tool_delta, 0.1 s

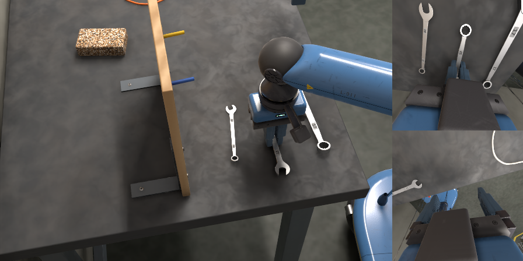R 161 722 850, 0 100 0, -4 0 100, 94. L 96 839 539, 0 100 0, 99 0 16, 9. Camera 853, -6 83 55, 100 7 0

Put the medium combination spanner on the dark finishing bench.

R499500500 L500500502500500500491
